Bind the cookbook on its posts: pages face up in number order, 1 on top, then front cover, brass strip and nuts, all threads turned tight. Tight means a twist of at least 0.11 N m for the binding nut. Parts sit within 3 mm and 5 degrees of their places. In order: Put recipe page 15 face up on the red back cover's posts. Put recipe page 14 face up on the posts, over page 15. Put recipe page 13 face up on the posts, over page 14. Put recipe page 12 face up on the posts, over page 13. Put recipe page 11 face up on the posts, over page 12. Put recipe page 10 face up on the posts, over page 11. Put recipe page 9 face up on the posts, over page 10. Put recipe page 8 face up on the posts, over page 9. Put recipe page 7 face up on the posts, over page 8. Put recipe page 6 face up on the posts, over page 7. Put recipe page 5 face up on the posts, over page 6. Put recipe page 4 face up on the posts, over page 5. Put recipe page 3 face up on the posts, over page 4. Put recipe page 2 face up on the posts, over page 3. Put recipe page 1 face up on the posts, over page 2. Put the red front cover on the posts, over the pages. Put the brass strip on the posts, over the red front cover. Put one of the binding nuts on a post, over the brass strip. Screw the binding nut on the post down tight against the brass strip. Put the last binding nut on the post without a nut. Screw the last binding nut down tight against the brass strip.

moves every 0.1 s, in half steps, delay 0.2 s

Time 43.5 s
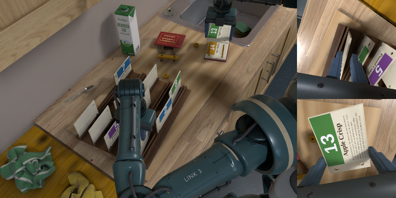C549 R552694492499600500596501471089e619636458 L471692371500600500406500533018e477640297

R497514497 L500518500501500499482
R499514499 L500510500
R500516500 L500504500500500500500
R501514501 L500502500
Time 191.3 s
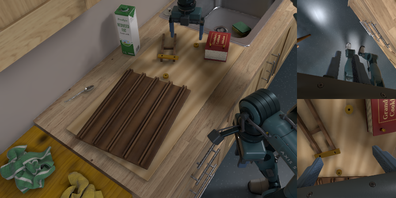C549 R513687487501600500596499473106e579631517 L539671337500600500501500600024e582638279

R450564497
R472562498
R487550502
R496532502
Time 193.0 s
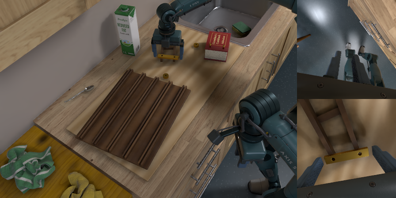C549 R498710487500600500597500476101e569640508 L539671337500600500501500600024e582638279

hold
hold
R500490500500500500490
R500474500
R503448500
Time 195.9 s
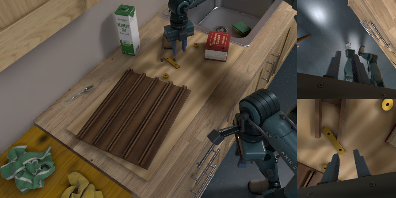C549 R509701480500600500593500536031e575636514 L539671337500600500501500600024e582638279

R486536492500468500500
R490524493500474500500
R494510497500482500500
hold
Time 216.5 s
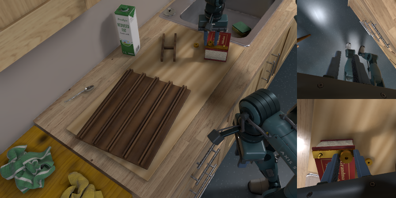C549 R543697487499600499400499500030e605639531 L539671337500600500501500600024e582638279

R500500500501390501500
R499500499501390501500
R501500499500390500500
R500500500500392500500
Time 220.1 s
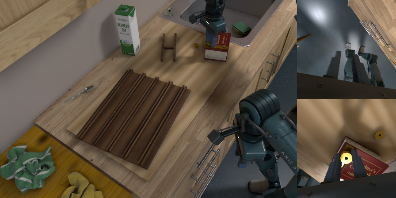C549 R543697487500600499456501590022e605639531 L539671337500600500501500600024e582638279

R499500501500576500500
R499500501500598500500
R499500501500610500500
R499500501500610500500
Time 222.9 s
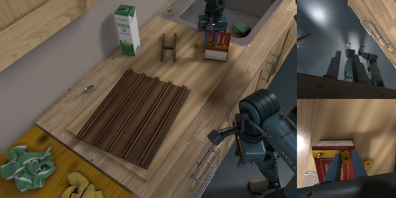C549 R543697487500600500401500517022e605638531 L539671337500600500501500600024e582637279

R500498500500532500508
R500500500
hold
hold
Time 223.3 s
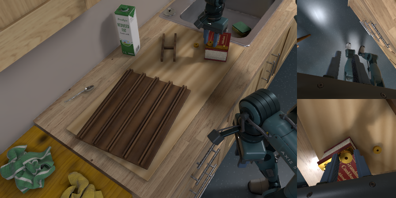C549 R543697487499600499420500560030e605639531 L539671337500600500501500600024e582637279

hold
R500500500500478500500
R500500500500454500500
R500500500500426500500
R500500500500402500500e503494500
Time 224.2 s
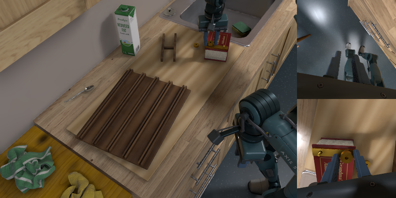C549 R543697487500600499402499480030e605639531 L539671337500600500501500600024e582637279

R500500500501390501500
R500500500500392500500e503496500
R500500500500392500500
R500500500500388500500
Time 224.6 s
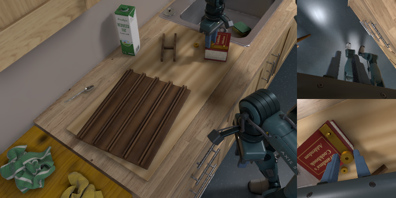C549 R543697487499600500441499419030e605639531 L539671337500600500501500600024e582637279

R500500500500390500500
R499500501500392500500
R500500500500392500500
R500500500500392500500e503494500
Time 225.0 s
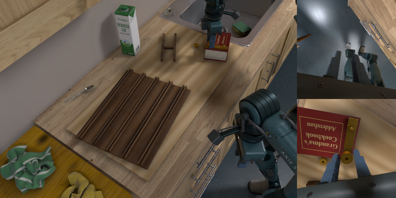C549 R543697487499600499520499402030e605639531 L539671337500600500501500600024e582638279

R500500500500390500500
R500500500501390501500
R500500500500388500500
R500500500500390500500
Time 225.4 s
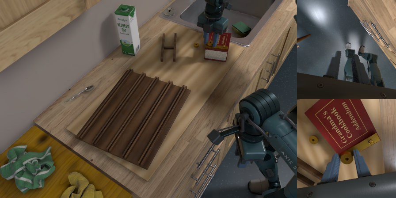C549 R543697487499600499590500457030e605639531 L539671337500600500501500600024e582638279

R500500500500390500500
R500500500500390500500e499498499
R500500500500390500500
R500500500501390501500
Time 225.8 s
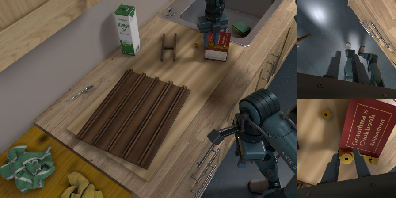C549 R543697487499600499592501538030e605639531 L539671337500600500501500600024e582637279

R500500500501390501500
R500500500500390500500e501494499
R500500500500390500500
R500500500500396500500
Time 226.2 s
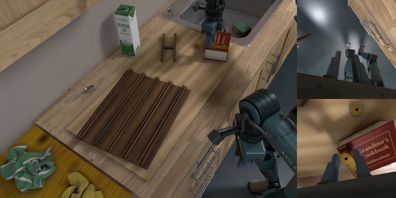C549 R543697487499600499533501594030e605639531 L539671337500600500501500600024e582637279

R500500500501414499500
R500500500500440500500
R500500500500470500500
hold
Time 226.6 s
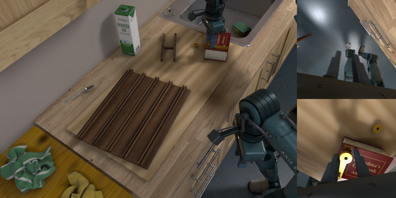C549 R543697487499600499469501595030e605639531 L539671337500600500501500600024e582637279

hold
R500500500500500500487
hold
R500502500
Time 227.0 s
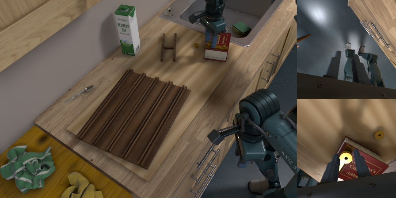C549 R543697487499600499457501590030e605639531 L539671337500600500501500600024e582637279

hold
hold
hold
R499502501500522500490
R499502501500548500500
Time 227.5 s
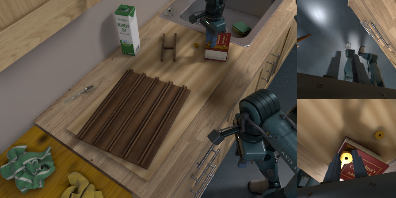C549 R543697487500600499457501590024e605639531 L539671337500600500501500600024e582637279

R499502501500576500500
R499502501500598500500
R499502501500608500500e501494499
R499502501500610500500
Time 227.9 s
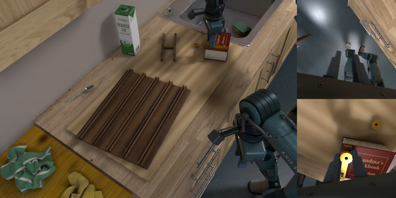C549 R543697487499600499509501600024e605639531 L539671337500600500501500600024e582637279

R500502503500612500500
R500502503500612500500
R500502503500610500500
R500502503500612500500
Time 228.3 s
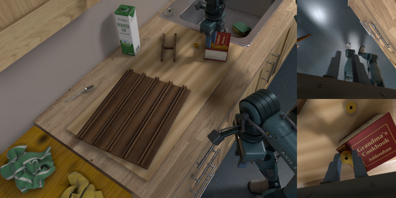C549 R543697487499600499572501569024e605639531 L539671337500600500501500600024e582637279

R500502503500612500500
R500502503500612500500e503496500
R500500503500612500500
R500500503500612500500
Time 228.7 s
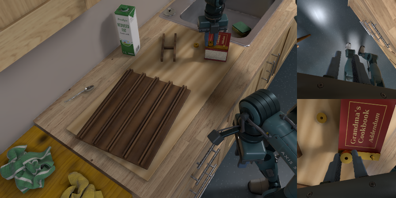C549 R543697487499600500600501493024e605639531 L539671337500600500501500600024e582637279

R501500501500612500500
R501500501500612500500
R501500501500612500500e503496500
R501500501500610500500
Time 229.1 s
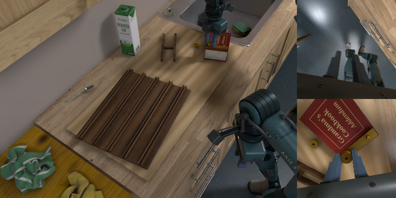C549 R543697487499600500553500415024e605639531 L539671337500600500501500600024e582637279

R501500501500610500500
R501500501500610500500
R501500501500610500500
R501500501499610499500e503496500
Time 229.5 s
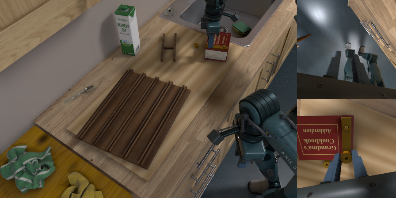C549 R543697487499600500472500404024e605639531 L539671337500600500501500600024e582637279

R501500501497608500500
R501500501500610500500
R501500501500610500500
R500500500500610500500
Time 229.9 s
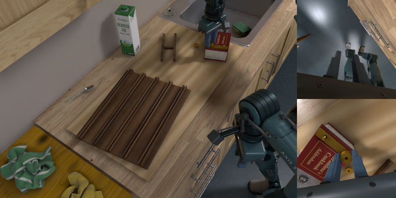C549 R543697487499600499415499447023e605639531 L539671337500600500501500600024e582637279

R500500500500610500500e499496499
R500500500500606500500
R500500500500584500500
R500500500500560500510
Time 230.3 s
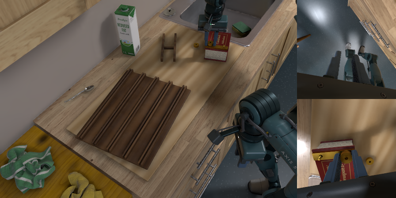C549 R543697487499600500406499535023e605639531 L539671337500600500501500600024e582637279

R500500500500532500507
hold
hold
hold
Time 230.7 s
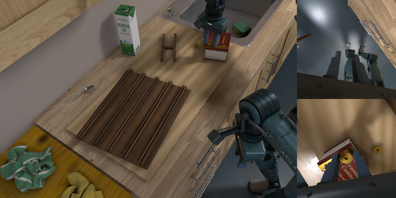C549 R543697487499600500420500560030e605639531 L539671337500600500501500600024e582637279

hold
R500500500500478500500
R500500500500452500500
R500500500500424500500
R500500500500402500500
R500500500500394500500e501494499
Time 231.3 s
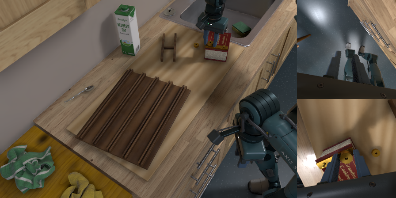C549 R543697487499600500408499538030e605639531 L539671337500600500501500600024e582637279

R500500500500392500500
R500500500500392500500
R500500500500390500500
R500500500501390501500
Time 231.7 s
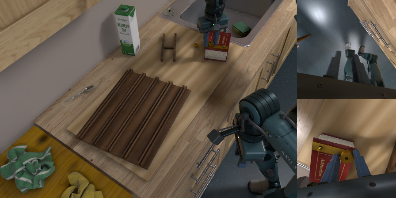C549 R543697487500600499409499460030e605639531 L539671337500600500501500600024e582637279

R500500500501392501500
R500500500500390500500e501496499
R500500500500390500500
R500498500500390500500
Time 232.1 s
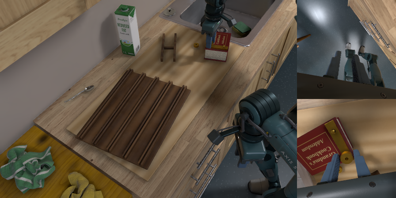C549 R543697487499600500468499405030e605639531 L539671337500600500501500600024e582637279

R500500500500390500500
R500500500500390500500
R500500500500390500500
R500500500500390500500e501496499
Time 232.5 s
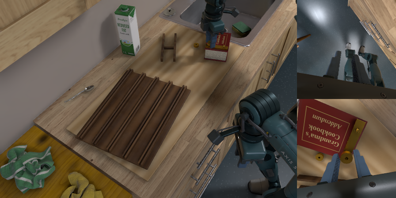C549 R543697487499600499548500413030e605639531 L539671337500600500501500600024e582637279

R500500500500390500500
R500500500501390501500
R500502500500390500500
R500500500500390500500
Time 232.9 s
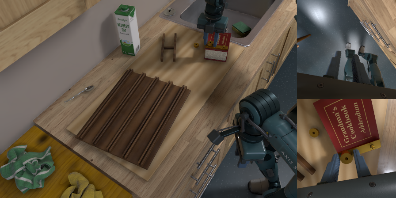C549 R543697487499600499594500467030e605639531 L539671337500600500501500600024e582637279

R500498500500390500500e501496499
R501500501500390500500
R500500500500390500500
R500500500501392501500
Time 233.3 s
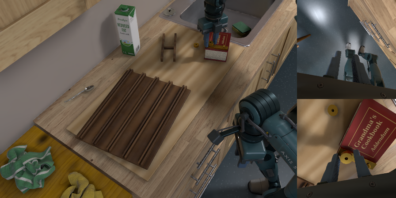C549 R543697487499600499588501548030e605639531 L539671337500600500501500600024e582637279

R500500500501390501500
R500500500500392500500e499494499 Le501500501
R500500500500396500500
R497498500500416500500
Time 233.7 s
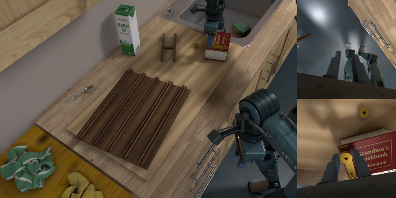C549 R543697487499600499523501597030e605639531 L539671337500600500501500600024e582637279

R500500500501440499500
R500502500500468500500
hold
hold
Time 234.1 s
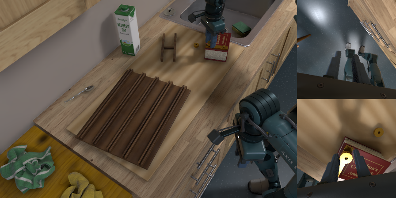C549 R543697487500600499458501591030e605639531 L539671337500600500501500600024e582637279

R500500500500500500487
hold
hold
hold
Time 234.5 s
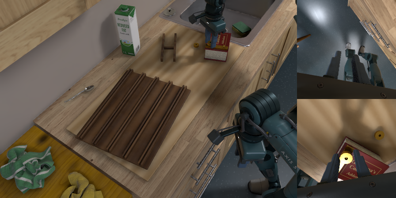C549 R543697487499600499456501590025e605639531 L539671337500600500501500600024e582637279

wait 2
R500500500500522500490
R500500500500548500500
R500500500500576500500
R500500500500598500500
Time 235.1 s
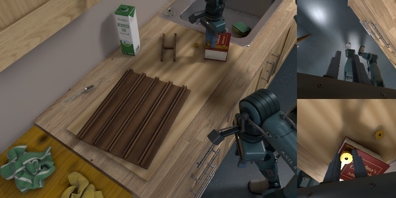C549 R543697487499600499467501594024e605639531 L539671337500600500501500600024e582637279

R500500500500606500500
R500500500500610500500e499496499
R500500500500610500500
R500500500500610500500
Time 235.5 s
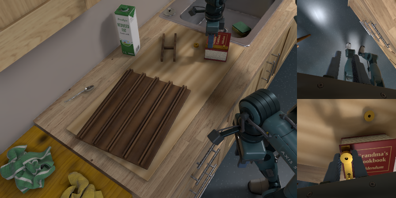C549 R543697487499600499539501592024e605639531 L539671337500600500501500600024e582637279

R501500501499610499500
R501500501499610499500
R501500501500610500500e501494499
R501500501500610500500
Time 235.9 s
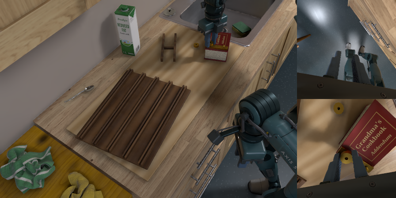C549 R543697487499600499590501543024e605639531 L539671337500600500501500600024e582637279

R501500501500610500500
R501500501500612500500
R501500501499610499500
R501500501499610499500
